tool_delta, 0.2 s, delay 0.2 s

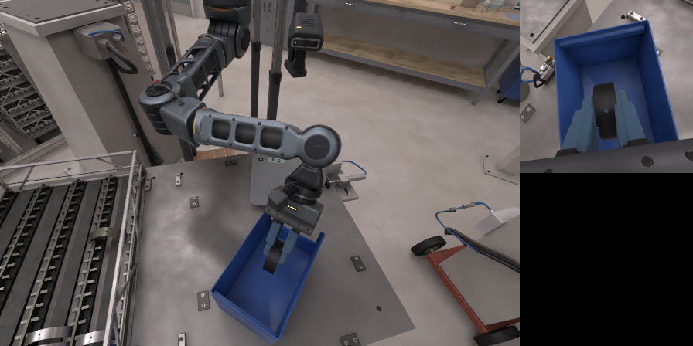R 52 449 193, -28 82 -50, -86 1 50, 23. Camera 610, 3 74 67, 100 -4 0

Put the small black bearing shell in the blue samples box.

R461504563500500500477
